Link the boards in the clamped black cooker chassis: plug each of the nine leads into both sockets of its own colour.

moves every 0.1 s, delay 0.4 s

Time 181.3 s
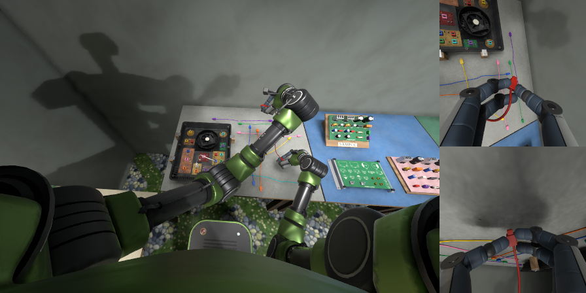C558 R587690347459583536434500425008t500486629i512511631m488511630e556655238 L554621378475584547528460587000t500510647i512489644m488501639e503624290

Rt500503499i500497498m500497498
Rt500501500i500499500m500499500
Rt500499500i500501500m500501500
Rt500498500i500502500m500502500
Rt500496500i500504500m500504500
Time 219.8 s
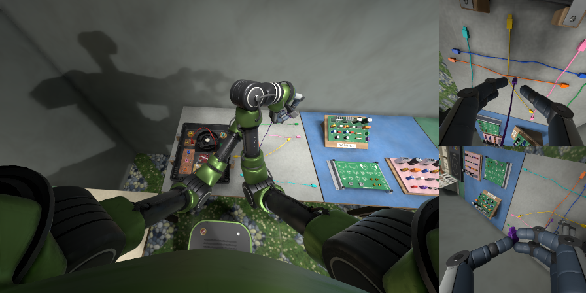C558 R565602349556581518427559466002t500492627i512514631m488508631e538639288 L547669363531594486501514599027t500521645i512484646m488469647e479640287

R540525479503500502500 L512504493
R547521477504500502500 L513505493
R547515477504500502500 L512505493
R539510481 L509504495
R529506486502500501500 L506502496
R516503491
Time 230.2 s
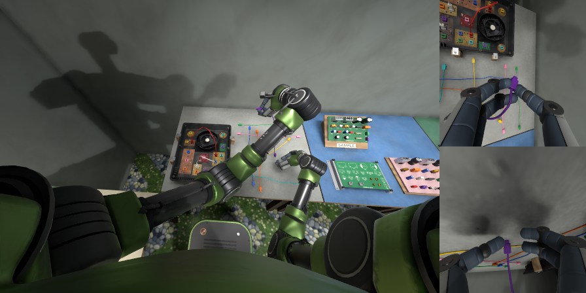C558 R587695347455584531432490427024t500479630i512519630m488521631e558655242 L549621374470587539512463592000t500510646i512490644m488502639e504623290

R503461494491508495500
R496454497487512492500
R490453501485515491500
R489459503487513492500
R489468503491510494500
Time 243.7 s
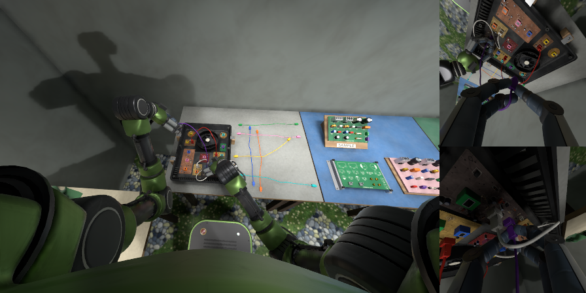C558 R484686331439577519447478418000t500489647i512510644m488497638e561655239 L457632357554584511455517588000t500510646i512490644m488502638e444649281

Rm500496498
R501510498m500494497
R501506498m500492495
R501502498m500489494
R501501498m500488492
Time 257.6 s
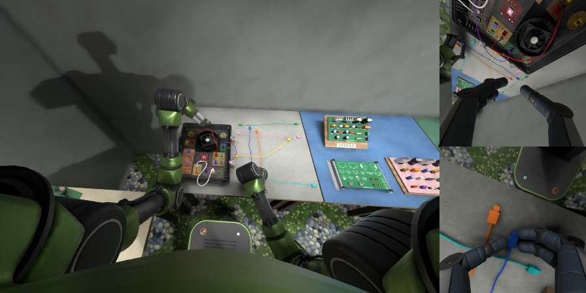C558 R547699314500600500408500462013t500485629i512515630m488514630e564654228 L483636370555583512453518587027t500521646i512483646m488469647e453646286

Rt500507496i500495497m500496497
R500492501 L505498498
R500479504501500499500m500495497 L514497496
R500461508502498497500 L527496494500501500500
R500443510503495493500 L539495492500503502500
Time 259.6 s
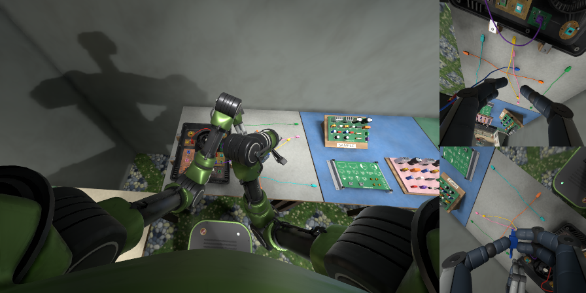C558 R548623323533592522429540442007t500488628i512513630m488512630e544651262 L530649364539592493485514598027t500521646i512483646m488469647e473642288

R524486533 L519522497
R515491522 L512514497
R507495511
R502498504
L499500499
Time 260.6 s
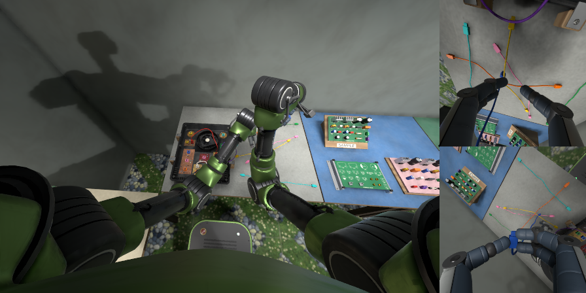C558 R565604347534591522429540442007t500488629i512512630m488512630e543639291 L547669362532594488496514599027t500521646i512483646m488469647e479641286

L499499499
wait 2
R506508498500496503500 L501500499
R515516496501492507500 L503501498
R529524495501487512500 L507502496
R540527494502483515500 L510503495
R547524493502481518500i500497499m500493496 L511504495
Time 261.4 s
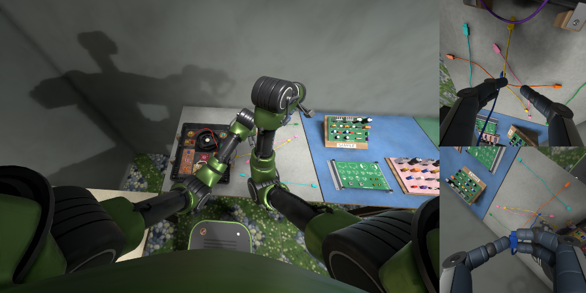C558 R565604347534591522429540442007t500488629i512512630m488512630e543639291 L546669362532594488496514599027t500521646i512483646m488469647e479641286

R548519493502479519500 L511504495
R545513494502480518500 L509503495
R540510495503482516500 L508503496
R533508495502486513500 L506503496
R525506495502490509500 L504502497
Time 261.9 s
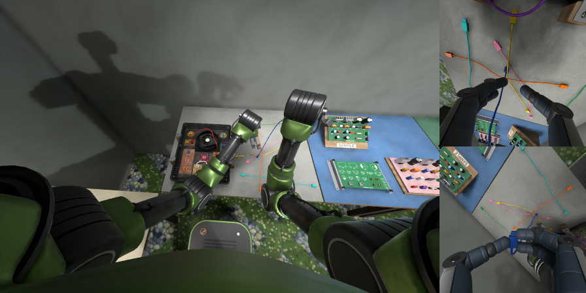C558 R575613347517595527434532431007t500488629i512513630m488512630e558645283 L549670361532594488496514599027t500521646i512483646m488469647e480640286

R515503497501494505500
hold
L499499499
hold
R499499499
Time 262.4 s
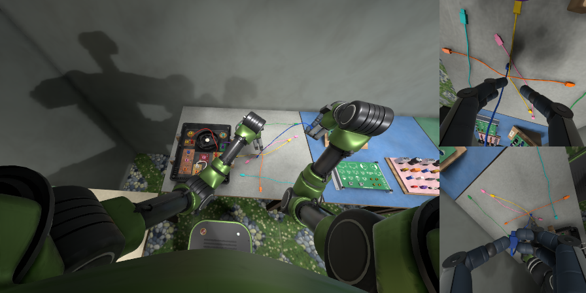C558 R592619345487595530448519417007t500488629i512513630m488511630e574646277 L552672360532594488496514599027t500521646i512483646m488469647e481640286

hold
R499500499 L502499493
R498502499 L508499484
R497504499 L512499476
R497504499 L513499475
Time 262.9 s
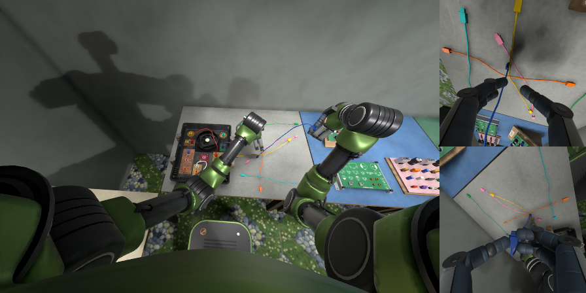C558 R595619345483594530450518415007t500488629i512513630m488511630e576646276 L553672360532594488496514599027t500521646i512483646m488469647e481640286

R497503499 L510499480
hold
L502500495
hold
hold
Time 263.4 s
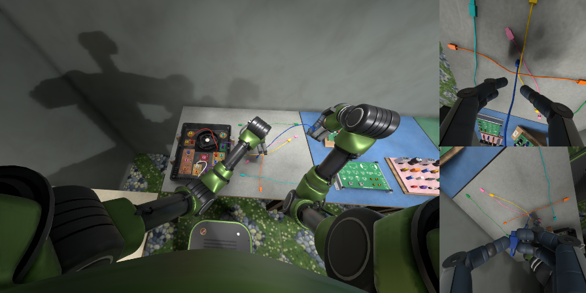C558 R594621345483594530450518415007t500488629i512513630m488511630e575646275 L557672354532594488496514599027t500521646i512483646m488469647e482641283

L499499499
hold
hold
hold
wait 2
R496492507503502498500 L495498499
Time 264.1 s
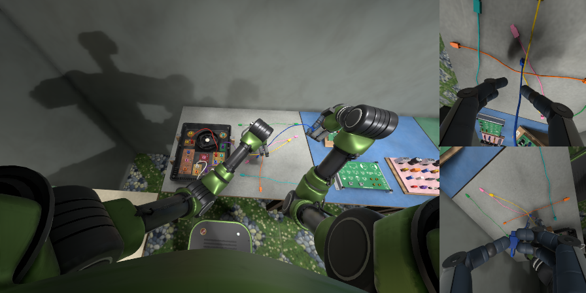C558 R594621345483594530450518415007t500488629i512513630m488511630e575647275 L558672351532594488496514599027t500521646i512483646m488469647e482641282

R493485515507506496500 L491498499
R489481520514512492500 L486497500
R487481521521518487500 L482497501
R486481519525521481500 L479496501
R485481516527520476500 L478496501
R484482513525516471500 L479496502500499500500
R482484511522511467500 L481496505
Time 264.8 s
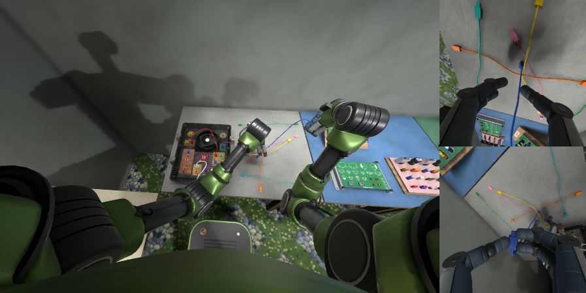C558 R592617350491591540445529422007t500488629i512513630m488511630e573647276 L555672351532594488496514599027t500521646i512483646m488469647e481642281

R480486510518507464500 L483496508
R478488507515503461500 L486496512500499500500
R476491504511499460500 L493496515
R475493500508496459500 L499497516
R475495497505494462500 L505497516
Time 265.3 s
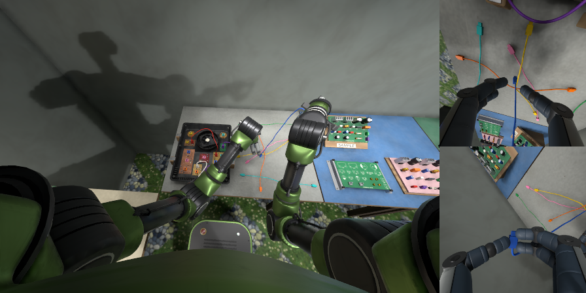C558 R587609358535566566449573454007t500488629i512512630m488511630e559653261 L547671353532594488495514599027t500521646i512483646m488469647e477644280

R475496494503493467500 L507498514
R475497492502494477500 L507498510
R477497492501496486500 L505499507
R483497494
hold
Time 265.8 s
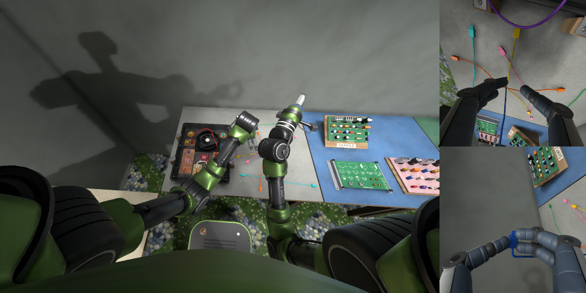C558 R578605359560528575499594465007t500488629i512512630m488511630e558655243 L546669360532594489494514599027t500521646i512483646m488469647e477642284

L500499500
hold
hold
hold
L499499499
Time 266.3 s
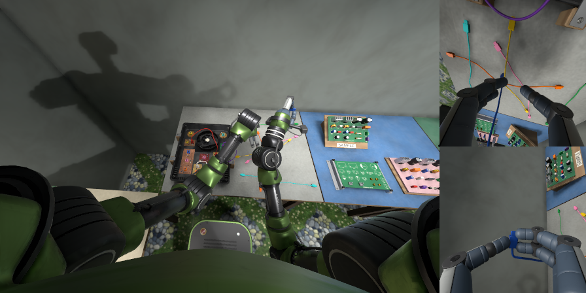C558 R571604357560517578516593467007t500488629i512512630m488511630e560655236 L547669362532594489494514599027t500521646i512483646m488469647e479640287

R502504497 L500500499
R507513496500501501500 L503501498
R519521493499502501500 L507502496
R533524489498503501500 L511504495
R544522486498503502500 L513505494
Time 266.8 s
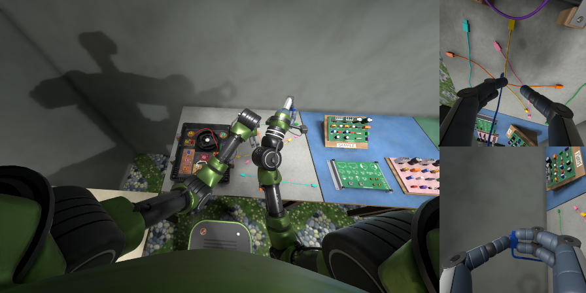C558 R571604357560517578516593467007t500488629i512512630m488511630e560655236 L548669362532594489494514599027t500521646i512483646m488469647e479640287

R548517485498504502500 L512505494
R543511487498503502500 L510504495
R534507490498503501500 L507503496
R523503493 L505501497
hold
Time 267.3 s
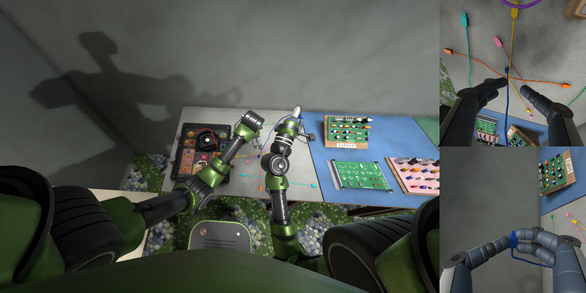C558 R581612354562520576514593465007t500488629i512512630m488511630e560654228 L551671361532594489494514599027t500521646i512483646m488469647e481640286

R504500497
hold
hold
hold
hold
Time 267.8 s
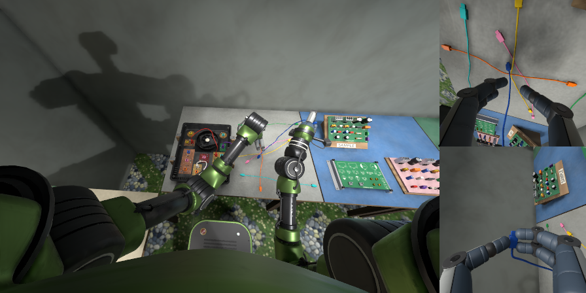C558 R595615351564523573511592462007t500488629i512512630m488511630e557653224 L554672360532594489494514599027t500521646i512483646m488469647e482639286

hold
hold
hold
hold
L499501499500499500500
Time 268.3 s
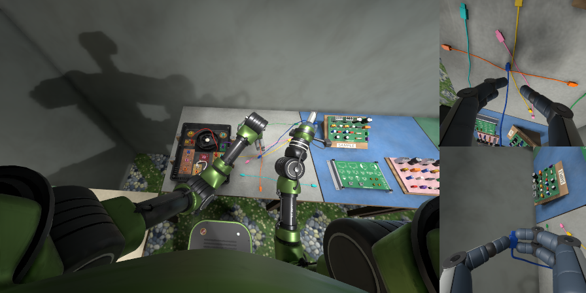C558 R595616351564522573511592462007t500488629i512512630m488511630e557653223 L554672360532594489494514599027t500521646i512483646m488469647e482639286

L500506497500494502500
L501512493501487504500
L502516491501478507500
L503517490502471510500
L504516491502466511500
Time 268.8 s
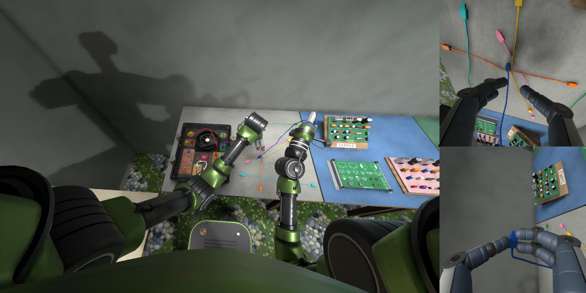C558 R595615351564522573511592462007t500488629i512512630m488511630e557653224 L554672360532594489493514599027t500521646i512483646m488469647e482639286

L504516491502464512500
L504516492502464512500
L505517492502465512500
L507521492502470511500
L508524493502476508500
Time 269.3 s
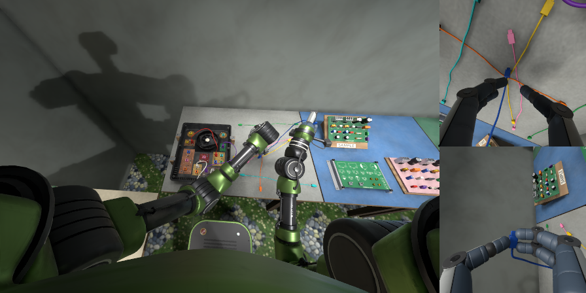C558 R595615351564522573511592462007t500488629i512512630m488511630e557653224 L555679357524597499462511592027t500521646i512483646m488469647e486639284

L510523496501486505500
L510519500
L507511501
L503505501500499500500
hold
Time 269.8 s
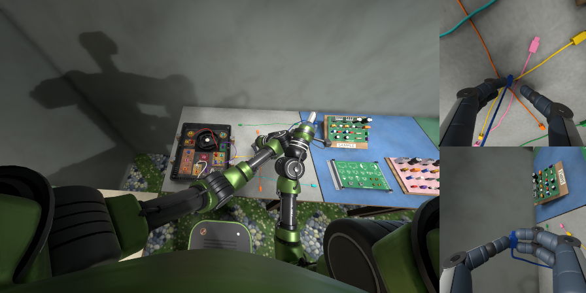C558 R595616351564523573511592462007t500488629i512512630m488511630e557653224 L558688354506599509423499564027t500521646i512483646m488469647e499630286

hold
hold
hold
Lt500481497i500519493m500514501
Li500522490m500522494
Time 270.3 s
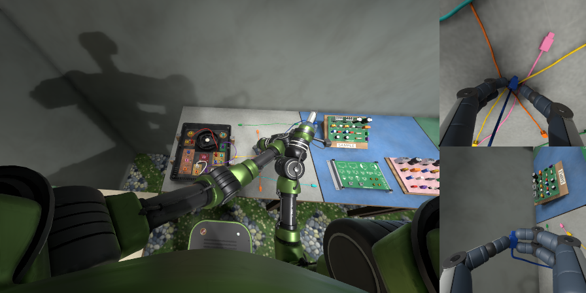C558 R595616351564522573511592462007t500488629i512512630m488511630e557653224 L560693355503600509419497559027t500521646i512483646m488469647e504624289

Li500522489m500523493
Lt500481493i500521488m500523491
Lt500478490m500518493
Lm500513495
Lt500479491
Lt500480491i500522488
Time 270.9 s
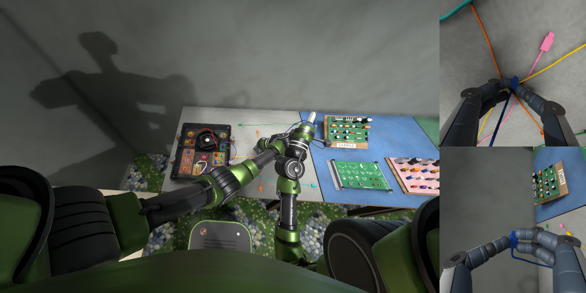C558 R595616351564522573511592462007t500488629i512512630m488511630e557653224 L561693355503600509419497559005t500512646i512491644m488490642e504624289

hold
hold
R500510494 L493491507
R501522488499500501500 L487481515500502500500
R503540479497500504500 L480467526502509502500
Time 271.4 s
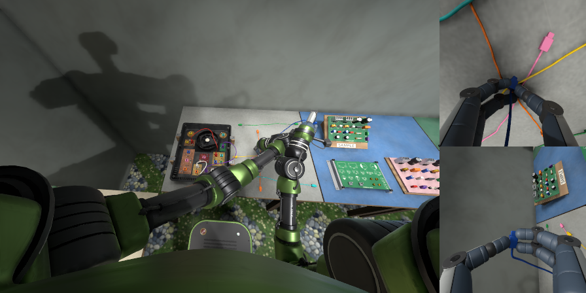C558 R595615351564522573511592462007t500488629i512512630m488511630e557653224 L561693355503600509419497559000t500510646i512489644m488501638e504624289

R504551473495501510500 L477457532503518505500
R504559471492503520500 L479449536505525508500
R504561473490504530500 L484447535505530509500
R501559480489504537500 L491448532506533510500
R498557487488503540500 L496449529506535511500
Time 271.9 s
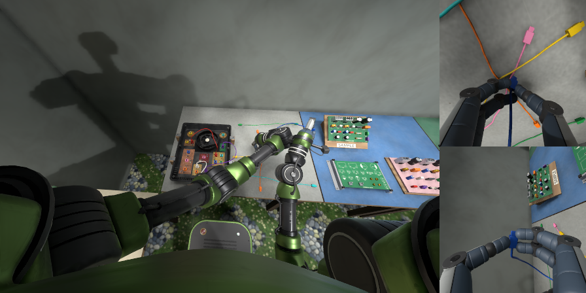C558 R596622348564524573509592461007t500488629i512512630m488511630e557652218 L557688359503600509421497562000t500510646i512489644m488501638e501626290

R494554496488501541500 L500450527507535511500
R491552503488499541500 L503450524507535510500
R488550509488496541500 L505449521507534510500
R486550514489493540500 L507446518506534510500
R484552518489490540500 L509441513506534510500
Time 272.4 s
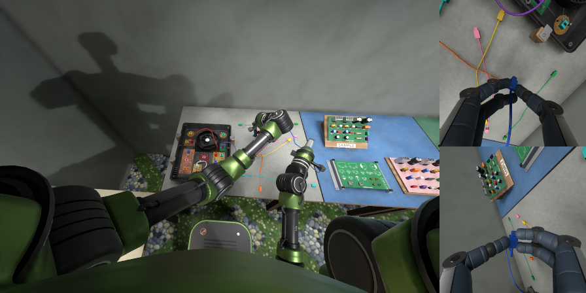C558 R597648338550558565471581450007t500488629i512513630m488511630e554649209 L552667374496599516456484588000t500510646i512489644m488501638e498627292

R484554520490488539500 L511437508506533510500
R486554518491489535500 L512439500505527508500
R488551515493490528500 L511445493504519506500
R492544509495494518500 L510456490502511503500
R495534504498497509500 L507467490
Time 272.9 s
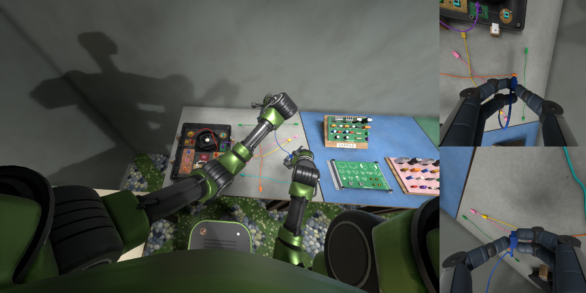C558 R592672341503585553437542435007t500488629i512513630m488511630e551652221 L554645383493596528507473596000t500510646i512489644m488501638e498625295

R497520501 L504480493
hold
R498503499
hold
R499500499
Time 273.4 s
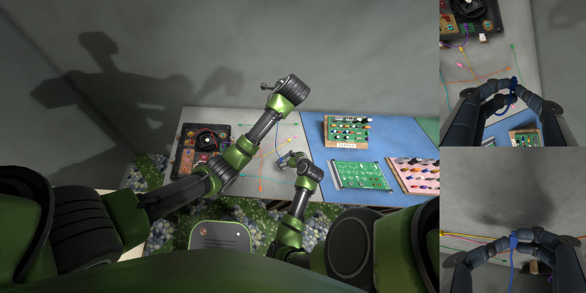C558 R587694347465584542435511425007t500488629i512513630m488511630e554654234 L559622382493594535535470589000t500510646i512489644m488501638e502620297

hold
Rt500502499i500498499m500497498
Rt500501500i500499500m500499500
Rt500498500i500502500m500501500
Rt500497500i500503500m500503500
Rt500496500i500505500m500504500
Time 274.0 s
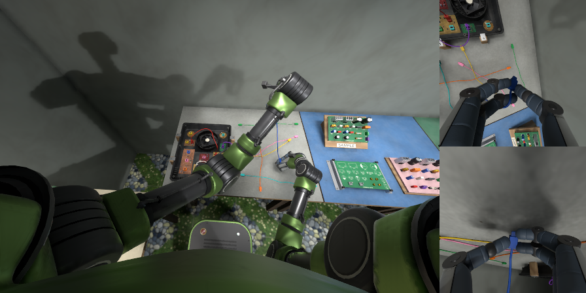C558 R587695347465584542435511425007t500488629i512513630m488511630e554654234 L560621381493594534535470589000t500510646i512489644m488501638e503619297

Rt500493500i500506500m500507500
Rt500495500i500504500
hold
hold
Rt500499500
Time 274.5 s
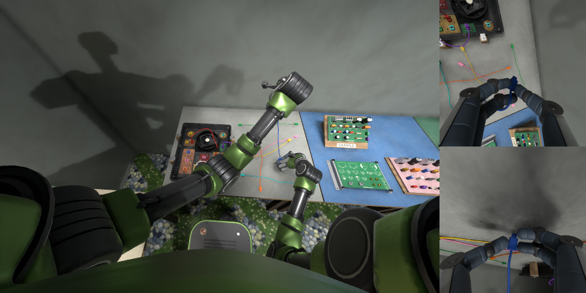C558 R587695347465584542435511425012t500485629i512515630m488514630e554654234 L560621381493594534535470589000t500510646i512489644m488501638e503619297

R501495497
R505489493
R506478491495503501500
R503467492487509503500
R498461497481517504500
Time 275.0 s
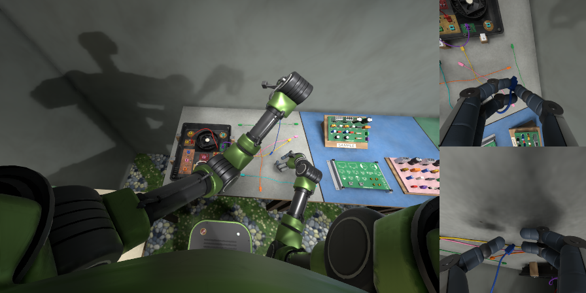C558 R587695347465584542435511425022t500480629i512519630m488519630e554654234 L560621381493594534535470589000t500510646i512489644m488501638e503619297

R495462501478525504500
R493466504479529503500 L498499499
R492470505483530501500
R492474504488527500500
R492478503493522499500
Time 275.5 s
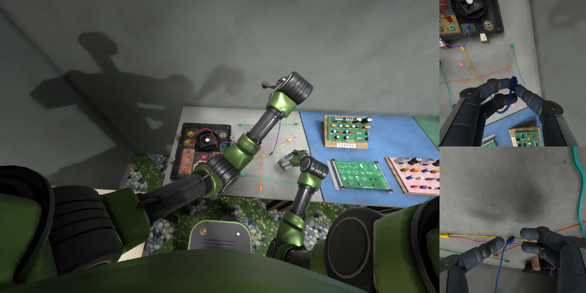C558 R588686345466587535429500430023t500479629i512519630m488520630e556655237 L560621381493594534535470589000t500510646i512489644m488501638e503619297

R494484502497514499500
R496490501499507500500
R498496500499503500500
hold
hold
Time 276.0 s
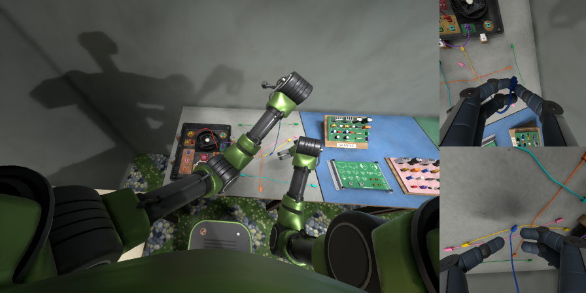C558 R586674346476593526408486465023t500479629i512519630m488520630e560654249 L560621381493594534535470589000t500510646i512489644m488501638e502619297

hold
Rt500503502i500497501m500497501
hold
Rt500503502i500497501
Rt500503502i500497501m500497501
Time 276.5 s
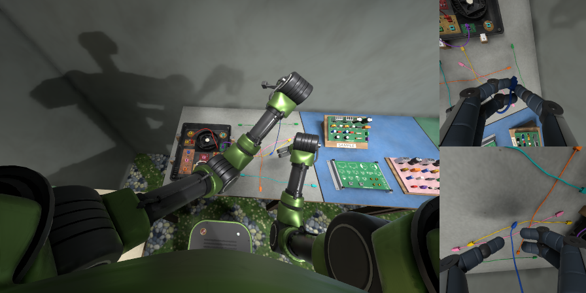C558 R585672346478594526405486471023t500479629i512519630m488520630e560654251 L560621381493594534535470589000t500510646i512489644m488501638e502619297

Rt500503502i500497501m500497501
Rt500503502i500497501m500498501
Rt500503502i500497501m500499502
Rt500503502i500497501m500500502
Rt500503502i500497501m500501502
Rt500501502i500497501m500501502
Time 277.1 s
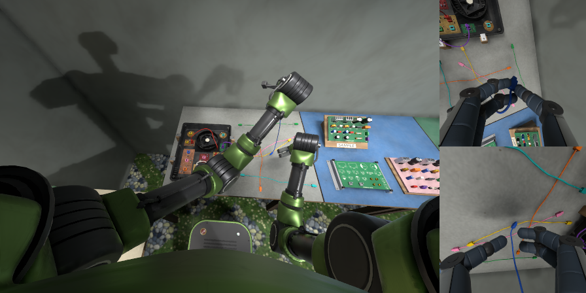C558 R585672346478594526405486471016t500483632i512516632m488516632e560654251 L560621381493594534535470589000t500510646i512489644m488501638e502619297

Rt500499503i500497501m500502502
Rt500497503i500497501m500502502
Rt500497503i500497501m500502502
Rt500497503i500497501m500502502
R496499502500499500500t500497503i500497501m500502502 L495499502
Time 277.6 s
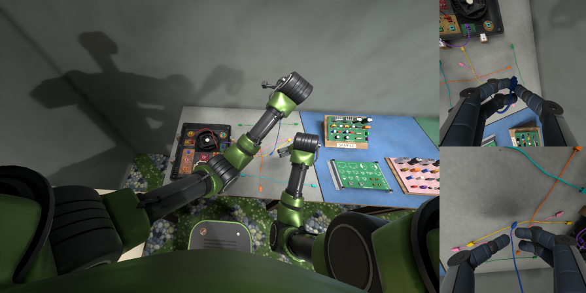C558 R585672346478594526405486471009t500487636i512511634m488516635e560654251 L560621381493594534535470589000t500510646i512489644m488501638e502619297

R492499506500496500500t500496503i500497501m500502502 L489498508
R486499511500493500500t500496503i500498501m500502502 L481497514
R482499515500488500500t500496503i500499502m500502502 L475497519
R482499516500488500500t500496503i500500502m500502502 L474497520
R484499513501490500500t500496503i500501502m500502502 L478498517
R489499509t500496502i500502502m500502502 L485498511
Ri500502502m500502502
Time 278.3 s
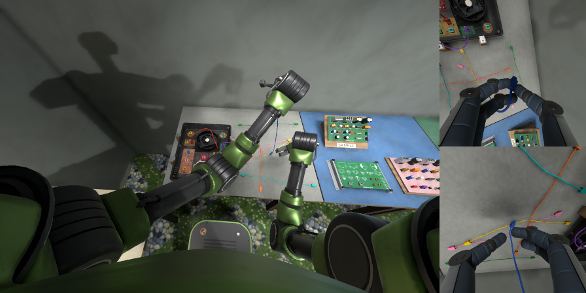C558 R583672348477594525406486468015t500481642i512506636m488520639e560654252 L557621383493594534535470589000t500510646i512489644m488501638e501619298

R497499501i500502502m500502501
R498499499i500502502m500503502
Ri500502502
Ri500502502
Ri500502502m500502502
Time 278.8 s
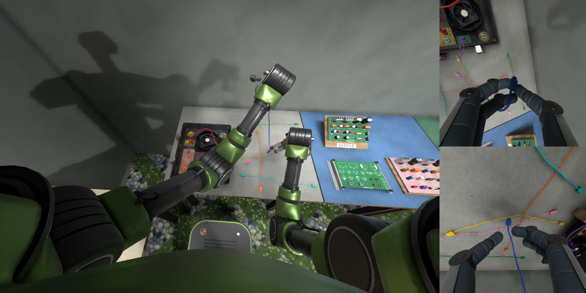C558 R578672353474594523411486456023t500475645i512507639m488523642e561653256 L549620390493594534535470589000t500510646i512489644m488501638e498620301

Ri500498501m500499501
Ri500502502m500502501
Ri500503502m500503501
Ri500504502
Ri500504502m500503501
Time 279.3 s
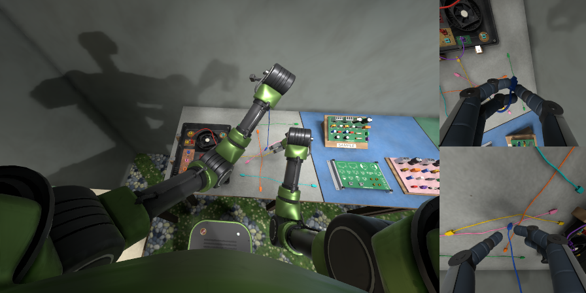C558 R577672353474594523411486456027t500474645i512510642m488527645e561653256 L549620390493594534535470589000t500510646i512489644m488501638e498620301

Ri500503502m500502501
Rm500502501
Ri500502502
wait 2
R499509504500503504500
R498520509501507509500
R497532514503514517500
R496538516504519523500
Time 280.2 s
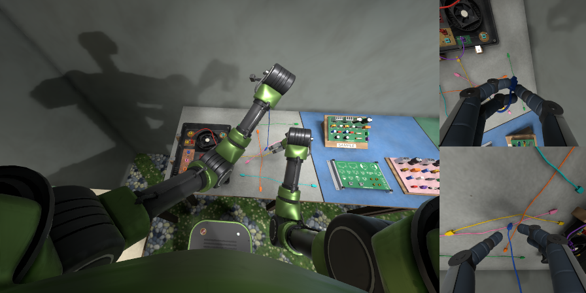C558 R577672353474594523411486456032t500474645i512516647m488531646e561653256 L549620390493594534535470589000t500510646i512489644m488501638e497620301

R494539519504519522500
R492536522503515518500
R490526522
R489516519501504505500 L498499499
R491506512
